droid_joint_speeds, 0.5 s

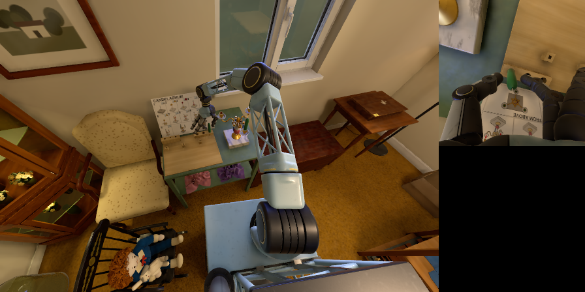R joints 8 68 38 72 -39 64 -76, 817 169 879, -17 -4 -98, -36 93 3, 36, tips 0 -31 176, 30 124 157, 0 28 178, -30 124 157. Torso joints 599. Base. Head -7 54. Camera 12 194 1740, 58 -7 -81, -13 -99 0

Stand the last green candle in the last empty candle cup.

[-0.01, 0.05, -0.02, -0.02, -0.01, -0.03, 0.00, 0.89, 0.000, 0.013, 0.000, 0.000, -0.001, -0.002, 0.000, -0.013, 0.000, 0.000, 0.000, -0.002, 0.000, 0.000, 0.000, 0.000, 0.00, 0.00]
